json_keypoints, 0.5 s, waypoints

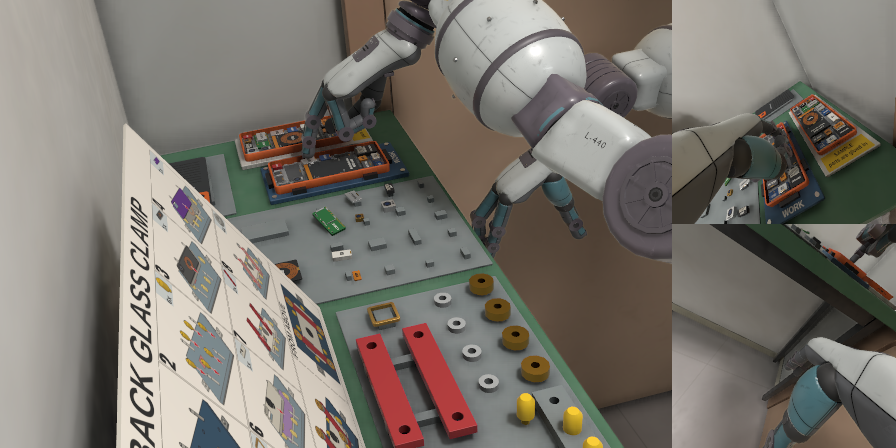R 351 -147 676, -9 -2 -100, 99 3 -9, 119, tips 21 -14 152, 30 130 154, 6 130 154. L 599 -123 883, 1 1 -100, -98 -21 -1, 0, tips 45 -96 117, 40 -136 150, 7 -50 80. Base. Camera 585 902 1407, 6 -84 -54, -99 1 -11
{"right": {"points": [362.2, -145.1, 795.8, 281.8, -149.6, 682.9, 420.1, -144.9, 669.9], "thumb": [21.3, -13.7, 151.9], "index": [29.9, 129.6, 153.6], "middle": [5.8, 130.3, 154.5]}, "left": {"points": [598.0, -124.2, 1002.8, 589.3, -125.3, 882.7, 608.8, -121.1, 883.0], "thumb": [44.5, -96.1, 117.3], "index": [39.7, -135.8, 149.8], "middle": [7.5, -50.0, 80.2]}, "base": [0.0, 0.0, 0.000]}

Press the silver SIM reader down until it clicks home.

{"right": {"points": [362.4, -144.6, 796.1, 282.1, -149.2, 683.2, 420.4, -144.5, 670.1], "thumb": [21.2, -13.5, 151.9], "index": [30.0, 129.5, 153.6], "middle": [5.7, 130.2, 154.5]}, "left": {"points": [594.6, -103.5, 1030.2, 585.4, -104.8, 910.1, 604.9, -100.6, 910.2], "index": [40.5, -135.7, 149.9], "middle": [7.5, -50.0, 80.1]}}
